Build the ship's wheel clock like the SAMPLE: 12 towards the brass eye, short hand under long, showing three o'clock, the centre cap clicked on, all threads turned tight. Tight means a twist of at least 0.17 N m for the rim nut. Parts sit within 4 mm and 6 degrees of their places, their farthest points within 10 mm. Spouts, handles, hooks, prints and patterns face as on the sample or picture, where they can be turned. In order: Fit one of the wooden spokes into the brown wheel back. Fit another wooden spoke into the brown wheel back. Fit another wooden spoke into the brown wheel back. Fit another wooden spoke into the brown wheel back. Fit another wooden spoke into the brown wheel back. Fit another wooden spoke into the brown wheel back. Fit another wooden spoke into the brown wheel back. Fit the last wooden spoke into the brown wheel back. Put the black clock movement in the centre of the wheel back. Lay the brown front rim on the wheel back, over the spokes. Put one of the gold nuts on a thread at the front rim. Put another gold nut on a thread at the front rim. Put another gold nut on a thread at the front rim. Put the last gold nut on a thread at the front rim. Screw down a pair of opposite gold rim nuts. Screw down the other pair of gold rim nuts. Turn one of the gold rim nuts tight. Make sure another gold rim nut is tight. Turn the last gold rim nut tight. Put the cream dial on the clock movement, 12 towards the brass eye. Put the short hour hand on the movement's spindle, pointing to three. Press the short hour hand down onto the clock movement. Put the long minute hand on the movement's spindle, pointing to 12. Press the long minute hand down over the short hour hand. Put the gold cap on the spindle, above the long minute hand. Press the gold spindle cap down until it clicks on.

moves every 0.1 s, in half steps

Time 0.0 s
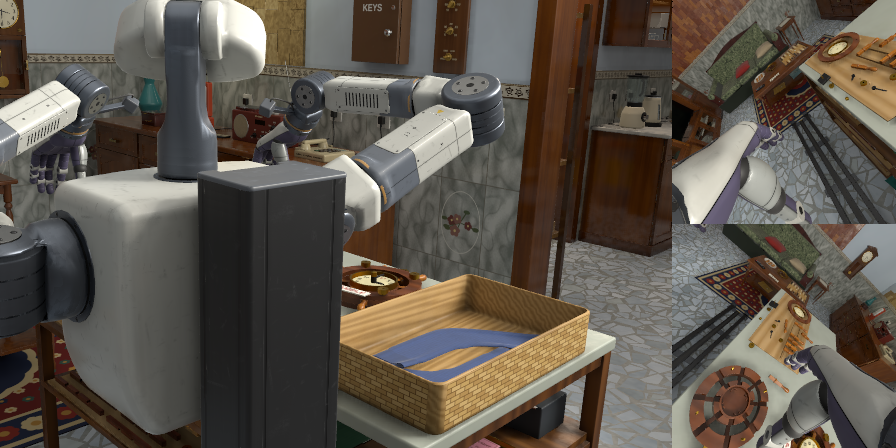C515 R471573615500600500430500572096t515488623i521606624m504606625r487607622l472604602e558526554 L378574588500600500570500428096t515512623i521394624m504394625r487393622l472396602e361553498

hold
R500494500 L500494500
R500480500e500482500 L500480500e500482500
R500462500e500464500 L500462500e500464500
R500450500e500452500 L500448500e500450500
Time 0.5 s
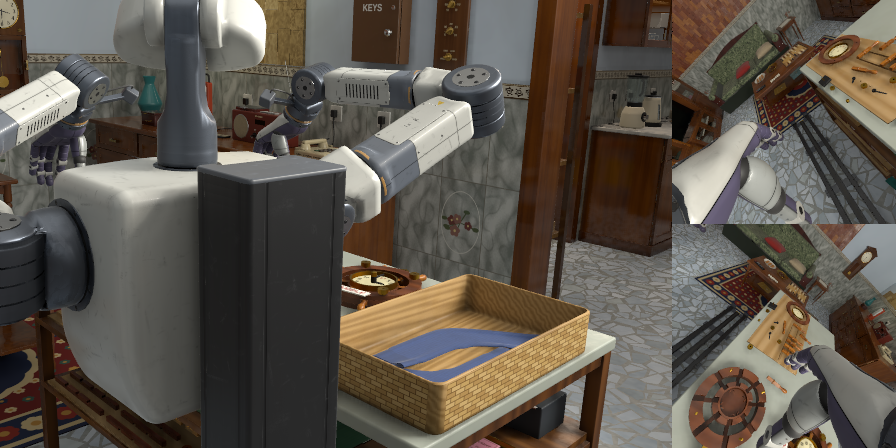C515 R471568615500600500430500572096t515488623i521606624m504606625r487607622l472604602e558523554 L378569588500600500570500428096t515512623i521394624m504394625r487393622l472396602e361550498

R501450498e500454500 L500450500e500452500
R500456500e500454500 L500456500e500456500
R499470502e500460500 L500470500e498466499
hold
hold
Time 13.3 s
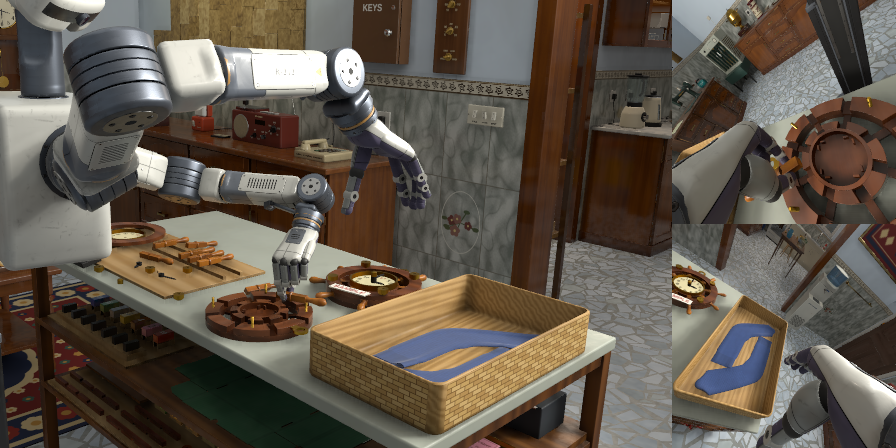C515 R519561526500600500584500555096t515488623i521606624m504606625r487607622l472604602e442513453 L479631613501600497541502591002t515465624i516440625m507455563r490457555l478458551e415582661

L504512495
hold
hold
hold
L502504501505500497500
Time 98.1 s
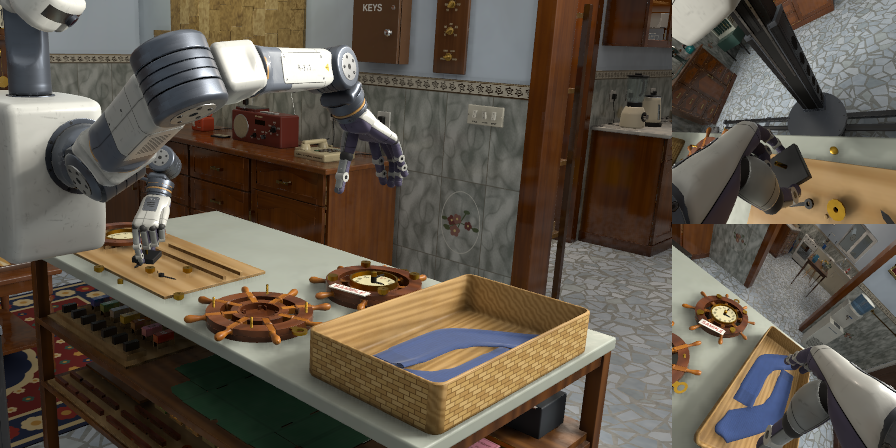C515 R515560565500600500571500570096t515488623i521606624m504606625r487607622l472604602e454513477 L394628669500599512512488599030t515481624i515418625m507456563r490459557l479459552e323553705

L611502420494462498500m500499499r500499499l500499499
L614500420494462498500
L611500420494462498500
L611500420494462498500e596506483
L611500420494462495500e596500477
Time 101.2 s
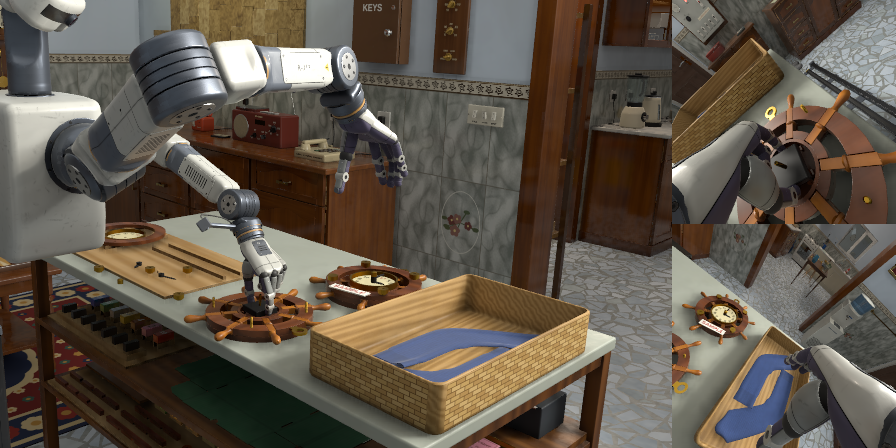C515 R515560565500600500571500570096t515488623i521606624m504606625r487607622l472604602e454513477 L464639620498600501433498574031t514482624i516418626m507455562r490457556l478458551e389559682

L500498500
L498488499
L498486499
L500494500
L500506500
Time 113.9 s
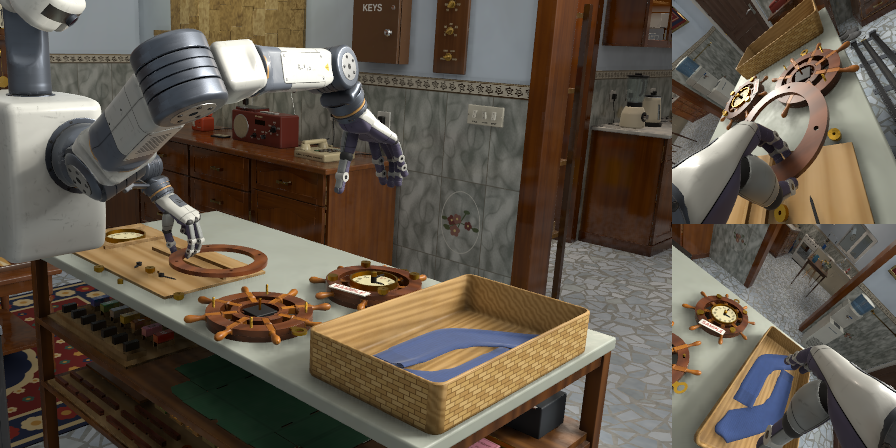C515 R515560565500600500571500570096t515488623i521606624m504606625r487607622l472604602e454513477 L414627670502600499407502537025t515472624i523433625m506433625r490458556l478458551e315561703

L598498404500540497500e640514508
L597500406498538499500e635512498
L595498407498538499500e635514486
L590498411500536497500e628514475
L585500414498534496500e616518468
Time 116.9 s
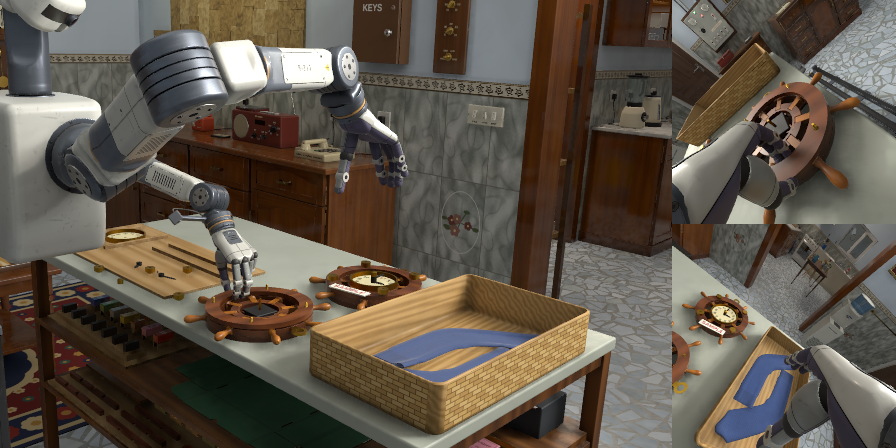C515 R515560565500600500571500570096t515488623i521606624m504606625r487607622l472604602e454513477 L447639638504600498433504574025t515472624i523433625m506433625r490458556l478458551e361573697

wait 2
Lt502483496i499509498m500509497
Lt499500500i500501500m500501500
Lt500502500i500498500m500498500
Lt500503500i500496500m500496500
Lt500508500i500492500m500492500r500501502l500501501
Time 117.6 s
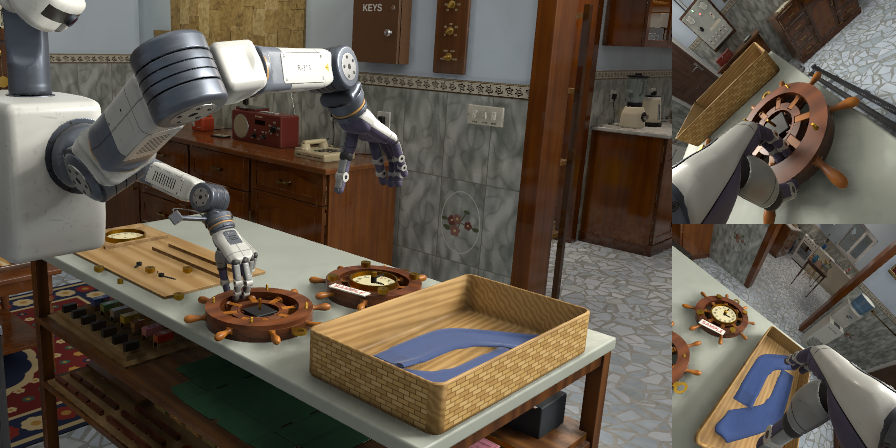C515 R515560565500600500571500570096t515488623i521606624m504606625r487607622l472604602e454513477 L447639638504600498433504574032t515476624i523430625m506430625r490458556l478458551e362573697

Lt500508500r500503503l501502505
Lt500505500i500497500m500497500r500501506l500501504
Lt500501500r500500504l501502504
L500490500t500499500r500500503l500501504
L500474500r500500502l501501504
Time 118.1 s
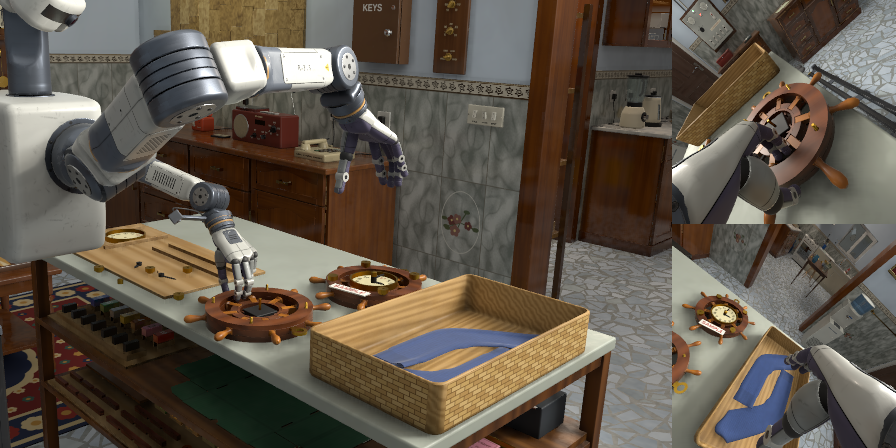C515 R515560565500600500571500570096t515488623i521606624m504606625r487607622l472604602e454513477 L447639638504600498433504574043t515482624i523425626m506425626r490460562l479461556e361573697

L489458504500514500500t500497500i500502500m500502500r500500504
L471448510502538501500t501489498i500505499m500505498r500500501l500499500
L451456517502560501500t500496500i500502500m500503500r500500502l500500501e488484508
L434472521502574501500t501490498i500506499m500506498r500500499l500500499e484494507
L420488526500580503500t500504501i500499500m500499501r500500501l500500501e485498506
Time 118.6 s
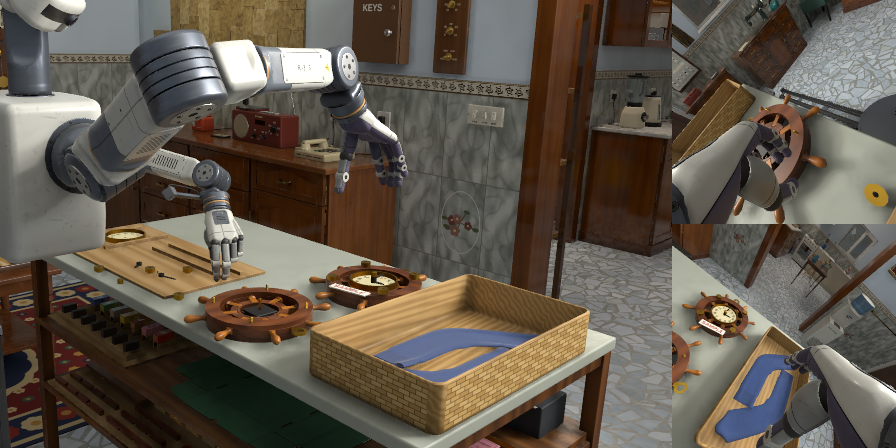C515 R515560565500600500571500570096t515488623i521606624m504606625r487607622l472604602e454513477 L437629642503600498470503595027t516472623i523431625m506431624r490460565l479461559e358569699

L415496526503580503500r500500501
L416502527503580503500
L416508527503580503500
L428520522503576503500
L451536517502566501500e516508493
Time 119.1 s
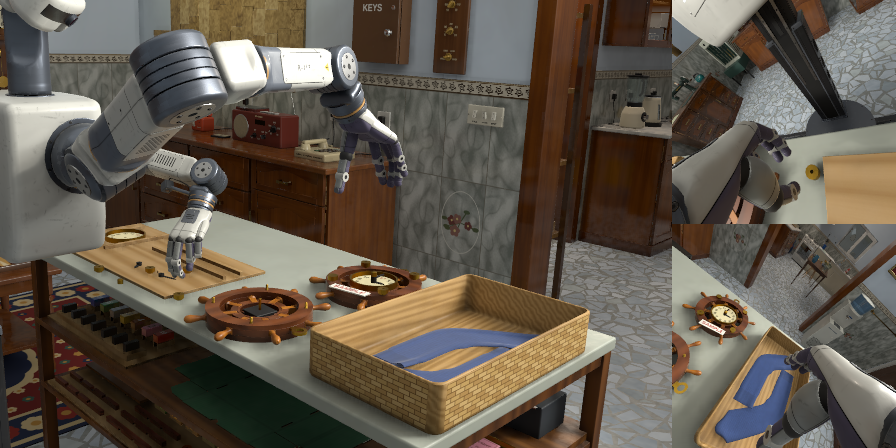C515 R514560565500600500571500570096t515488623i521606624m504606625r487607622l472604602e454513477 L417631648501600500535500594036t515478624i523428625m506428625r490460566l478461560e355569700

L472544509502550501500e520510491
L489538504502528501500e518510491
L496524499
L497512500
hold
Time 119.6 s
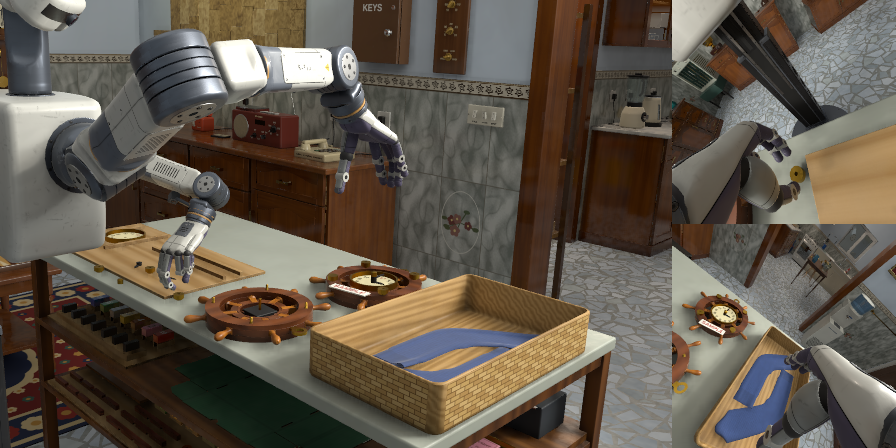C515 R515560565500600500571500570096t515488623i521606624m504606625r487607622l472604602e454513477 L414637648501600500551500586036t515478624i523428625m506428625r490460566l478461560e358572698

hold
hold
L503506500
L504516498
L504528498
L503534500t500495500i500504500m500505500
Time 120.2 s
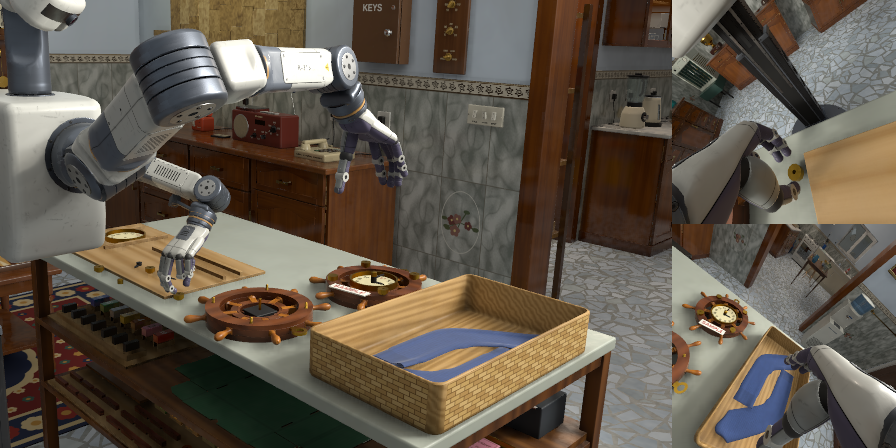C515 R515560565500600500571500570096t515488623i521606624m504606625r487607622l472604602e454513477 L415640648500600500551500586036t515478624i523428625m506428625r490460566l478461560e359573698

L502530501502500501500
L502522501t500495500i500504500m500506500
Lt500496500i500504500m500505500
L498504499t500496500m500505500
Lt500496500i500504500m500506499
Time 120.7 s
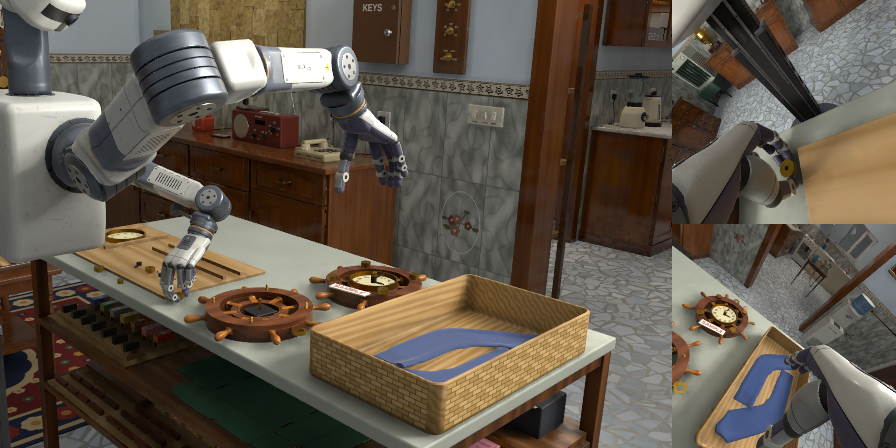C515 R515560565500600500571500570096t515488623i521606624m504606625r487607622l472604602e454513477 L415645648500600501551500586022t515471624i523434625m506436626r490460566l478461560e359576697

Lt500496500i500504500m500506499
Lt500501500i500504500m501500500
Lt500497499i500500499m500501499
Lt500490497i500502499m500503498r500500498l501500498
L502496501t501486496i499503499m500506498r500500497
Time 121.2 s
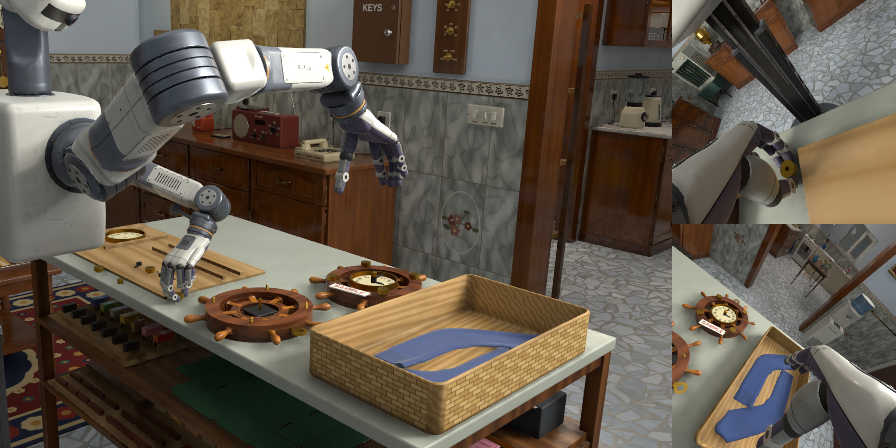C515 R515560565500600500571500570096t515488623i521606624m504606625r487607622l472604602e454513477 L415645648500600501551499586019t515470624i524436625m506438625r490460565l479461559e359576697

L500486500t501490497m500505498l501500497
L500468500t501492498r500500497
L500446500i499505499r500500497l500500498e497470510
L500430500r500500497l500500498e498462512
L500426500t500491498r500500497l500500498e496460512
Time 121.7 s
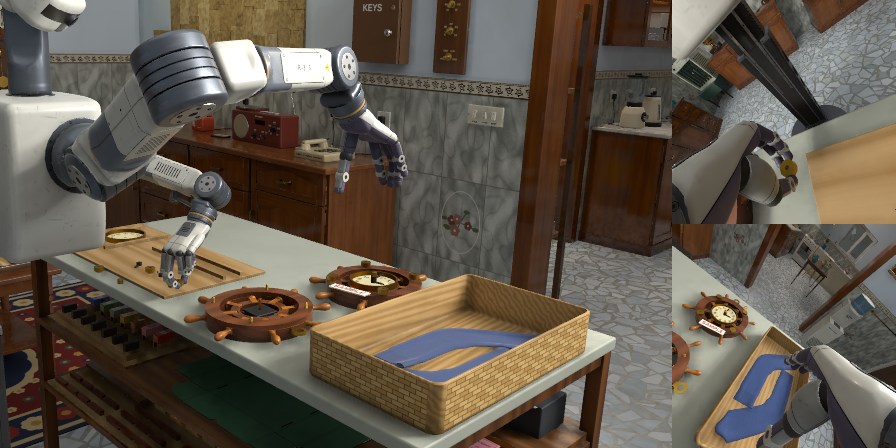C515 R515560565500600500571500570096t515488623i521606624m504606625r487607622l472604602e454513477 L415635648500600501551499586018t516469624i523436625m506439625r490460561l479461555e359571698

L500436500l500499498
L500454500t500489497i500505498m500506498r500499497l500499498
L500474500t501488496i500506498l500499498
L500490500t501487496i499506498l500499498
Lm499507497r499499499
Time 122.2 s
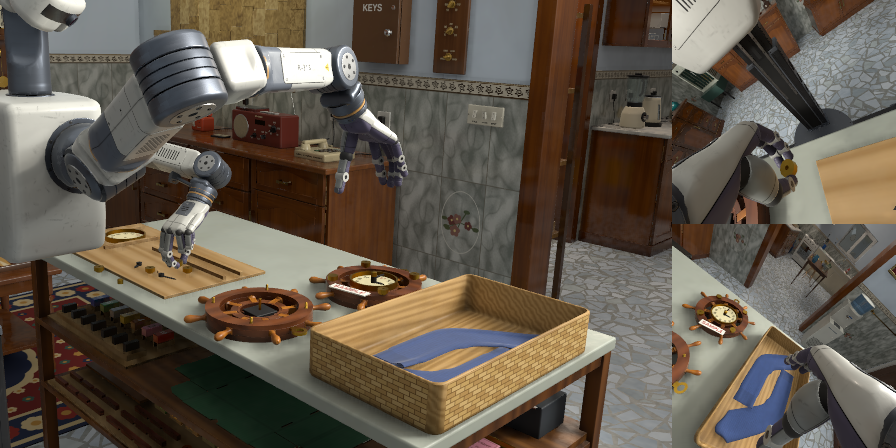C515 R515560565500600500571500570096t515488623i521606624m504606625r487607622l472604602e454513477 L415625648500600501551499586017t515469624i524436625m507439625r491459557l479459552e358566699

Ll500499499
hold
Lt501490497i499505499m500505498r500498499 B500499500
Lt501492498i500504499m500504499 B500491500
B500477500
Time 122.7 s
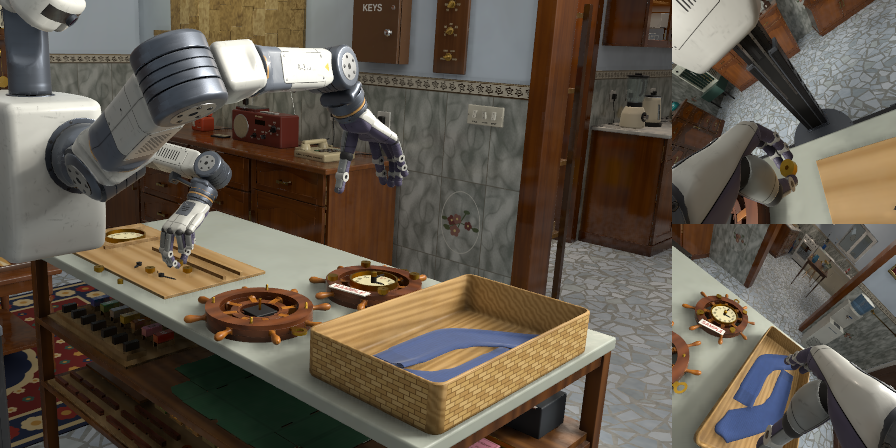C515 R515560565500600500571500570096t515488623i521606624m504606625r487607622l472604602e454513477 L415625648500600500551500586017t516469624i524435625m506439625r490457556l478458551e359566699

Lt500492498 B500461501
B500449501
B500443501
B500443500
B500449500
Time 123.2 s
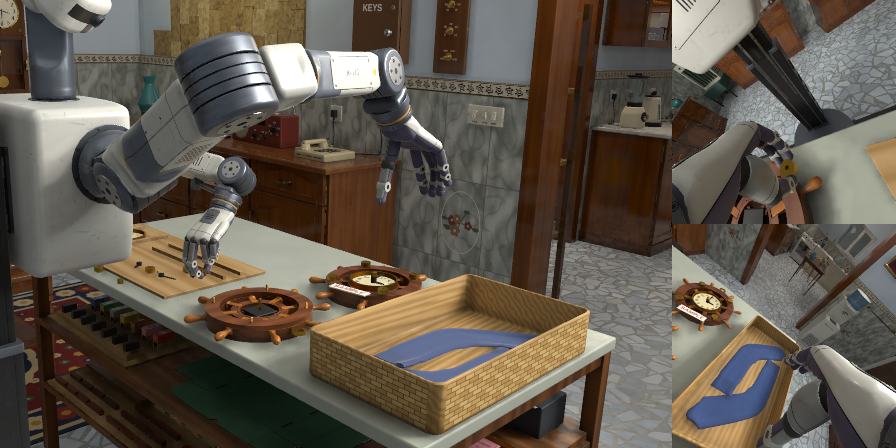C515 R533561546500600500571500570096t515488623i521606624m504606625r487607622l472604602e472513459 L433625630500600501551499586017t516469624i524436625m506439625r490457556l478458551e376566681

B500459500
B500475501
hold
hold
hold
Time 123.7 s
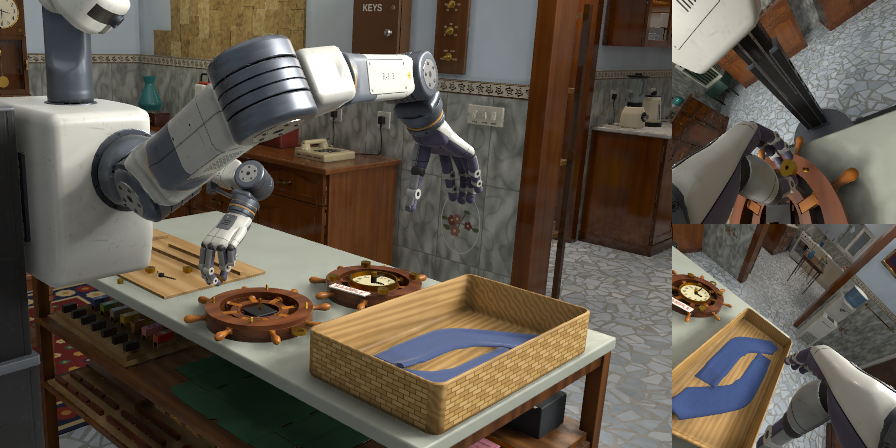C515 R542561538500600500571500570096t515488623i521606624m504606625r487607622l472604602e480513451 L442625622500600501551499586017t516469624i524436625m506439625r490457556l478458551e384566673

L497500503498500499500
hold
hold
hold
hold
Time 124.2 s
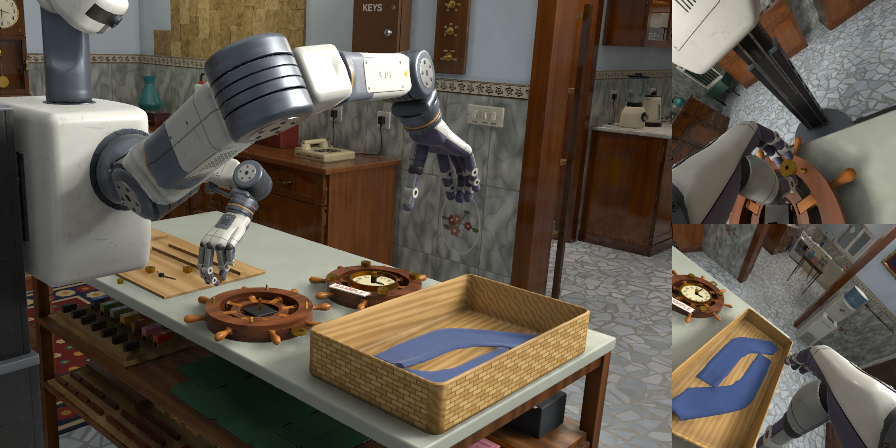C515 R541561539500600500571500570096t515488623i521606624m504606625r487607622l472604602e480513451 L441625622500600500551500586017t516469624i524436625m506439625r490457556l478458551e384566673

hold
hold
L510500488
L521500474
L540500447
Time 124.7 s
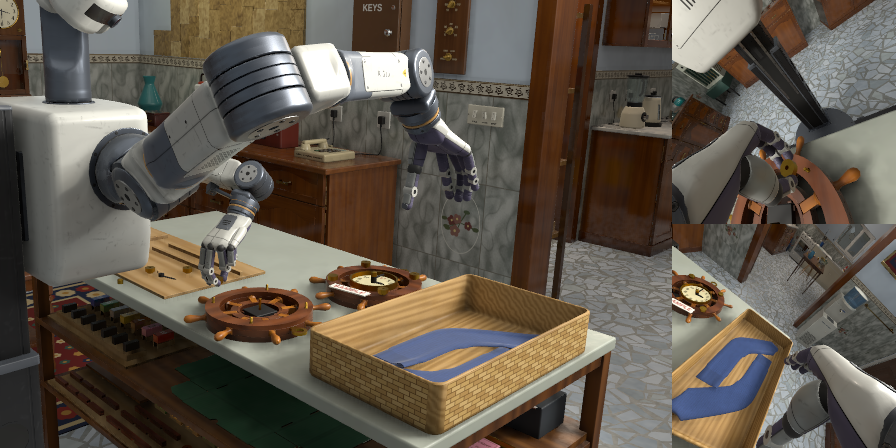C515 R541560539500600500571500570096t515488623i521606624m504606625r487607622l472604602e480513451 L443625620500600500551500586017t516469624i524436625m506439625r490457556l478458551e386566672

L556500427502500501500
L568500409e595504449
L572500404500500503500e597502440
L562498417t501491498i498505499m500505498e582500443
L550500435500500500500
